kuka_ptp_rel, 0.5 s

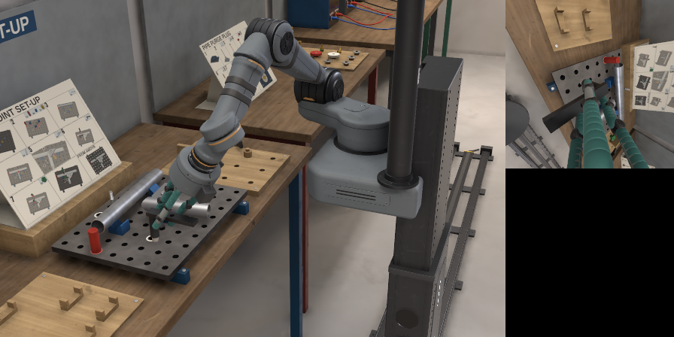R joints 24 -105 45 91 -64 56 -21, 441 347 156, 57 1 -82, 70 52 49, 35. Torso joints 858. Base. Camera -300 1414 917, 38 -81 -45, -91 -41 -4

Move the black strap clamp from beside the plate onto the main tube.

PTP_REL {A1 3.43, A2 11.92, A3 -4.63, A4 0.14, A5 2.69, A6 -6.40, A7 -13.41}
GRIP(24.8)
